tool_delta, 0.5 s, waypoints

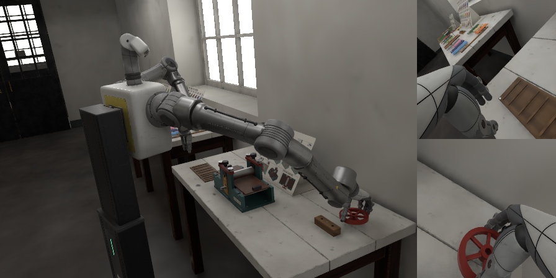R 497 741 1152, -8 99 14, 90 1 44, 98, tips 9 -9 133, 26 104 136, 7 107 135, -11 106 132. L -181 631 1803, 0 100 0, 13 0 -99, 38, tips 14 -24 134, 25 -78 136, 6 -78 136, -11 -78 131. Base. Camera 794, -3 31 95, 99 11 0

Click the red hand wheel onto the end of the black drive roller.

R557374480508450445485t501555499i497472500m500480499r500493501 L499500500500500500501t500501500i500500500m500499499r500499500 B500500500
